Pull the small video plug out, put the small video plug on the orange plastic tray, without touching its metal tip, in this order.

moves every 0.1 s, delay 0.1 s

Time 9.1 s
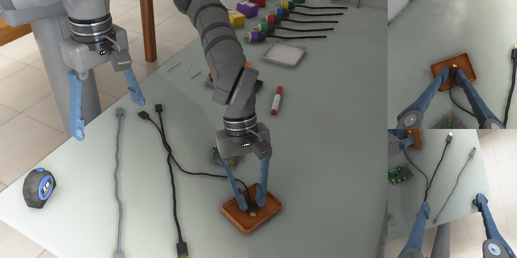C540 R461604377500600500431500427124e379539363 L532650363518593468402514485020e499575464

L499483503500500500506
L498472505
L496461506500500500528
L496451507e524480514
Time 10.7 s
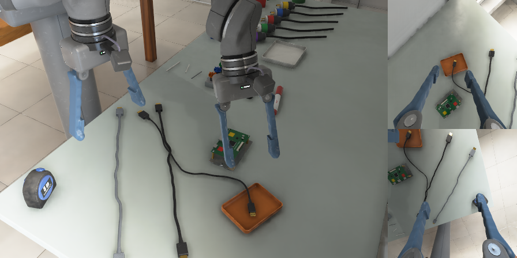C540 R461604377500600500431500427124e379539363 L529620368518593468402514484070e513563472

hold
hold
hold
hold
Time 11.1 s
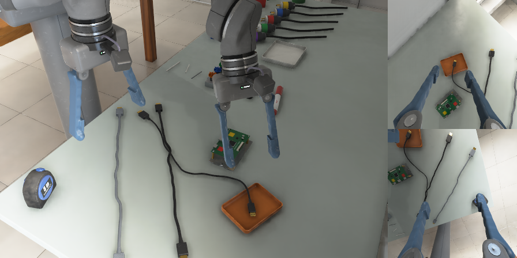C540 R461604377500600500431500427124e379539363 L529620368518593468402514484070e513563472

done
